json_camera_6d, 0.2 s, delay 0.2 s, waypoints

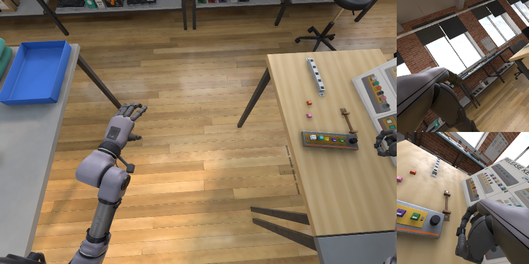R 675 54 646, 0 36 93, 44 -84 33, 5, tips 15 31 108, 22 57 110, 5 45 62, -12 42 56, -28 40 52. L -212 -34 630, 22 -27 94, -20 93 32, 96, tips 15 12 123, 26 -105 124, 5 -106 125, -16 -106 122, -40 -102 103. Base. Camera 683, 0 -36 -93
{"right": {"position": [0.675, 0.054, 0.646], "rotation": [-0.899, -0.408, 0.160, 0.439, -0.838, 0.325], "gripper": 0.005, "thumb": [0.015, 0.031, 0.108], "index": [0.022, 0.057, 0.110], "middle": [0.005, 0.045, 0.062], "ring": [-0.012, 0.042, 0.056], "little": [-0.028, 0.040, 0.052]}, "left": {"position": [-0.212, -0.034, 0.630], "rotation": [0.955, 0.256, -0.151, -0.199, 0.927, 0.317], "gripper": 0.096, "thumb": [0.015, 0.012, 0.123], "index": [0.026, -0.105, 0.124], "middle": [0.005, -0.106, 0.125], "ring": [-0.016, -0.106, 0.122], "little": [-0.040, -0.102, 0.103]}, "base": [0.000, 0.000, 0.000]}

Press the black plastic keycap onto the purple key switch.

{"right": {"position": [0.641, 0.045, 0.650], "rotation": [-0.723, -0.644, 0.252, 0.691, -0.673, 0.263], "gripper": 0.000, "thumb": [0.016, 0.040, 0.105], "index": [0.021, 0.049, 0.105], "middle": [0.005, 0.045, 0.062], "ring": [-0.011, 0.041, 0.057], "little": [-0.027, 0.039, 0.052]}, "left": {"position": [-0.212, -0.034, 0.630], "rotation": [0.955, 0.256, -0.151, -0.199, 0.927, 0.317], "gripper": 0.096, "thumb": [0.015, 0.012, 0.123], "index": [0.026, -0.105, 0.124], "middle": [0.005, -0.106, 0.125], "ring": [-0.016, -0.106, 0.122], "little": [-0.040, -0.102, 0.103]}, "base": [0.000, 0.000, 0.000]}
